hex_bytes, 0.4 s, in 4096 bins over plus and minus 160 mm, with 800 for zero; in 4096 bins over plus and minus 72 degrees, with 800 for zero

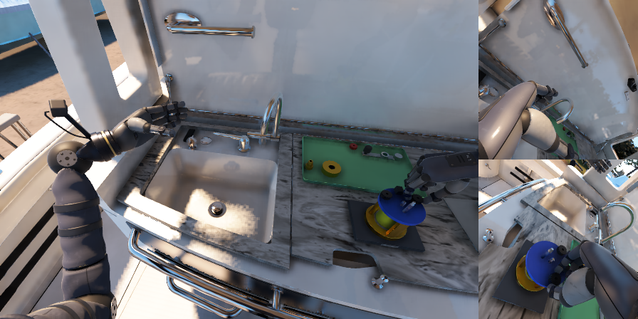R 420 423 287, 0 100 0, -96 0 28, 11, tips 15 29 124, 15 66 125, 7 44 74, -10 40 66, -21 40 59. L -145 287 409, 100 -7 2, 1 -8 -100, 96, tips 15 12 123, 21 -106 124, 4 -106 125, -13 -107 122, -28 -104 102. Base. Camera 543, 0 72 70, 100 0 0

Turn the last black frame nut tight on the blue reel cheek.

7FB8028137FC801778EB48037FF7F780F7DF8028008008008008008008017EF803800800800800800800000800800800800800800800800800800800800800800800800800800
